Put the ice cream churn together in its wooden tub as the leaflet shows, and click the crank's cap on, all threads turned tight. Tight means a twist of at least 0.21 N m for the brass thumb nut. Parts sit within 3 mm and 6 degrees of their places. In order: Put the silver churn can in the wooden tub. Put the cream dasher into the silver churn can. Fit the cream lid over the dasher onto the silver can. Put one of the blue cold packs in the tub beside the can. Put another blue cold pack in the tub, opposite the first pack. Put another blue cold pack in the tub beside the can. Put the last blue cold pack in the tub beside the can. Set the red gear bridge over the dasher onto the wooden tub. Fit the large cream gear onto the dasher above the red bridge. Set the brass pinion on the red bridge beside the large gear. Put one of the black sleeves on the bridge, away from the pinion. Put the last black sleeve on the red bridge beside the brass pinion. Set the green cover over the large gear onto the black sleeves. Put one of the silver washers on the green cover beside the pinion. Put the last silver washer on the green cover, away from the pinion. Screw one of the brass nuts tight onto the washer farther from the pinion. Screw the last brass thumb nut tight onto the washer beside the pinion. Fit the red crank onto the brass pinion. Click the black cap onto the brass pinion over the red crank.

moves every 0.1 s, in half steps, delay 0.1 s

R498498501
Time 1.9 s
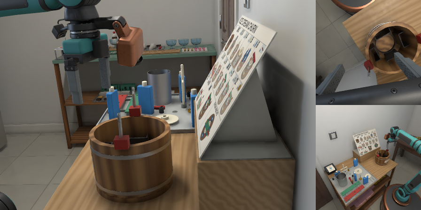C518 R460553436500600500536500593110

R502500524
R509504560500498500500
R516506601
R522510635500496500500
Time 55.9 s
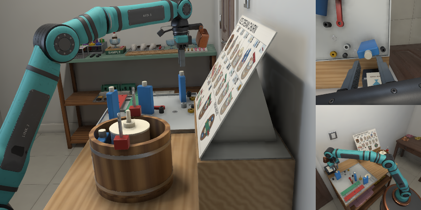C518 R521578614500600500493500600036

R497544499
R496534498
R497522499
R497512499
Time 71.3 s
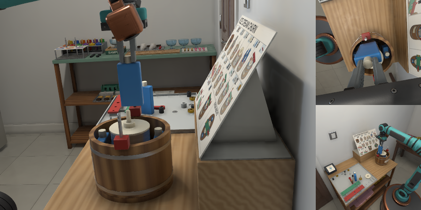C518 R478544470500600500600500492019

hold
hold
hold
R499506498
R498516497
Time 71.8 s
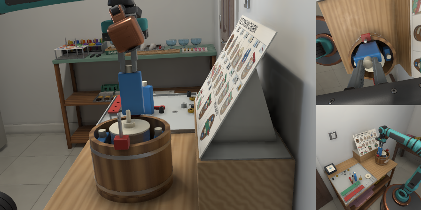C518 R478548470500600500600500492019

R498522497
R497526499
R498534501
R497546502
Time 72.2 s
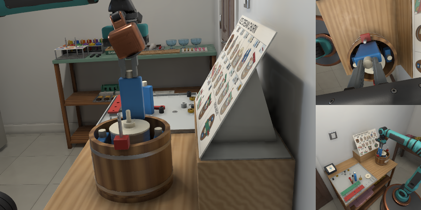C518 R478552469500600500600500492019

R498558501
R497564502
R498554501
R497538502
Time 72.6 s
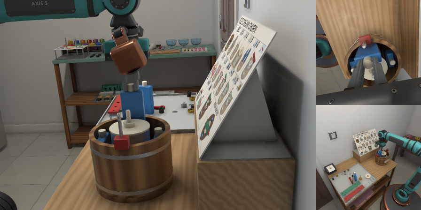C518 R478562470500600500600500492019

R498518501
hold
hold
hold
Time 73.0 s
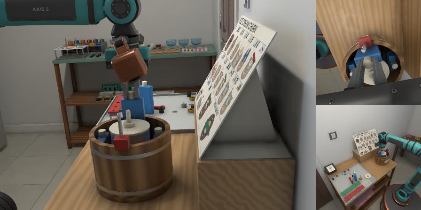C518 R479566470500600500600500492019

R497520499
R497544499
R497566499
R497570499
R497568499
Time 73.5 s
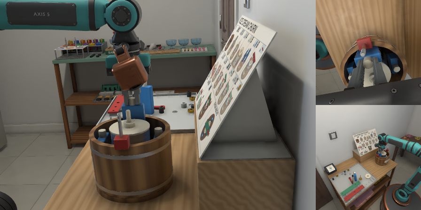C518 R478572470500600500600500492019

R497564499
R497552499
R499536498
R497518499
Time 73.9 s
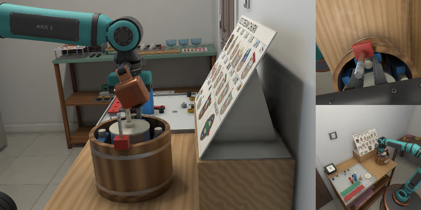C518 R478583470500600500600500492019

R497506499
hold
hold
hold
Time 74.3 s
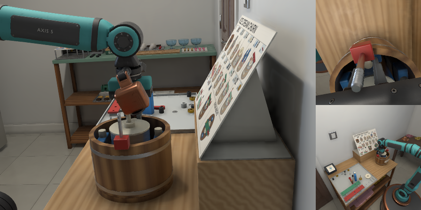C518 R478586470500600500600500492019

R498502501501500502517
R498500501
hold
hold
R497478499
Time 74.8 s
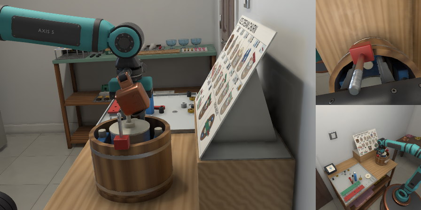C518 R479586470500600500600500492036

R497442499
R497400499
R497364499
R499352510500492500500
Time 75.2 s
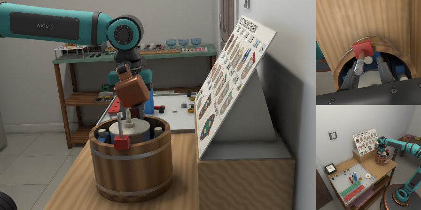C518 R478579470499600500600501492036

R499354531500478500500
R499390563500456500500
R499444595500432500500
R498492618500416500500
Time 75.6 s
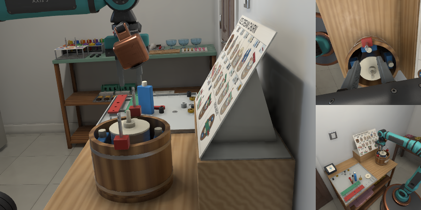C518 R479556473500600500600500502036

R501520631500408500500
R500530633500406500500
R500532633502404499500
R500532633502404499500
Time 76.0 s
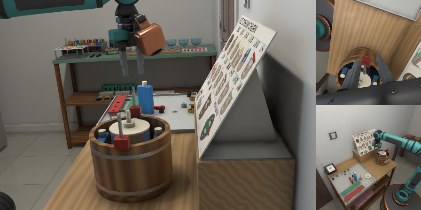C518 R479556493500600499587501549036

R500530633502404499500
R500532633502404499500
R498532634503406501500
R498532634503406501500
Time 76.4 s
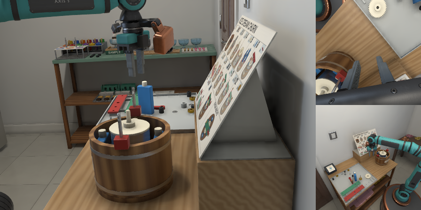C518 R480561515500600499548501588036

R498530634503406501500
R500532633502404499500
R500530633502404499500
R500532633502404499500
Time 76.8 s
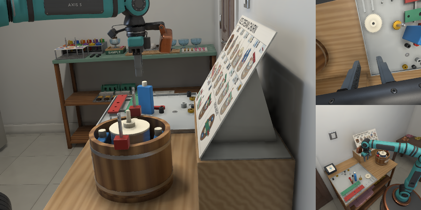C518 R480567538500600499496501600036

R500530633503406501500
R500532633503406501500
R499532632501406502500
R499530623501412502500
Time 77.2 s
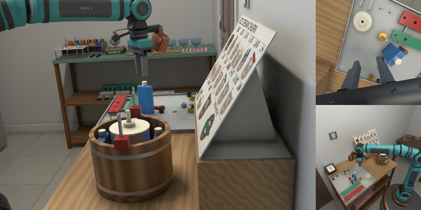C518 R481572560500600499444501583036

R499524607501422502500
R498518577503444501500
R497508543502468499500
R496502518
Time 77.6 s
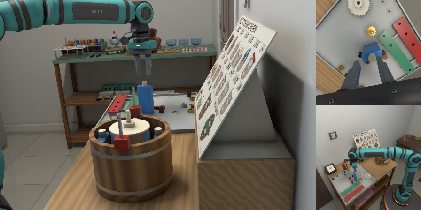C518 R482577578500600499413500549036

hold
hold
hold
R499518498
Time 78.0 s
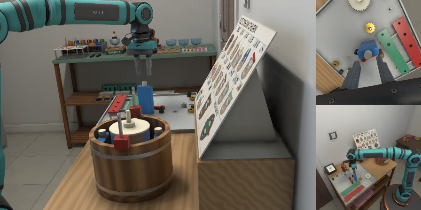C518 R481577581500600500410500544036

R499536498
R499548498
R497546499
R497534499
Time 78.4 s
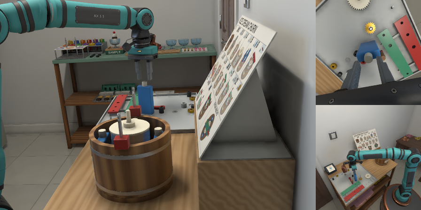C518 R482583581500600500410500545036

R496524498
R497512499
hold
hold
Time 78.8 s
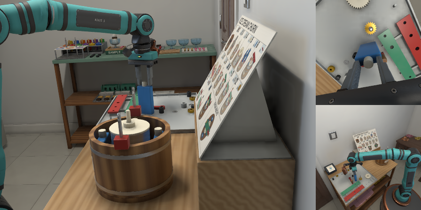C518 R482587581500600500411500545036

hold
R497498499500500500464
hold
hold
hold
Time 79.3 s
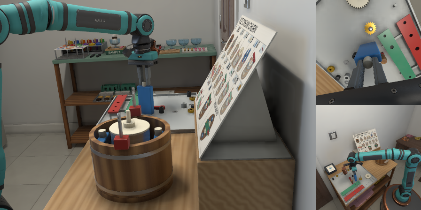C518 R482588581500600500411500545019

R498492497
R498460497
R498420492
R497376486502498499500
R496352472
